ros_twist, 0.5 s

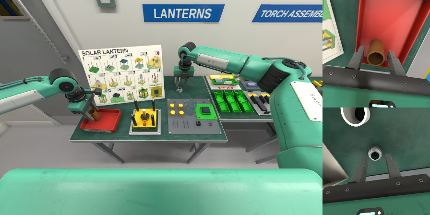R 676 -128 54, 0 0 -100, -1 -100 0, 40. L 448 354 55, 1 0 -100, -100 3 -1, 52. Base. Head 0 52. Camera 130 1 513, 61 0 -79, 0 -100 0

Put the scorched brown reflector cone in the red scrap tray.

right_twist: {linear: {x: 0.000, y: 0.000, z: 0.000}, angular: {x: 0.00, y: 0.00, z: 0.00}}
right_gripper: {position: 0.040}
left_twist: {linear: {x: 0.000, y: -0.003, z: 0.149}, angular: {x: 0.00, y: 0.00, z: 0.02}}
left_gripper: {position: 0.052}
cmd_vel: {linear: {x: 0.000, y: 0.000}, angular: {z: 0.000}}
head: {pan: 0.00, tilt: 0.00}
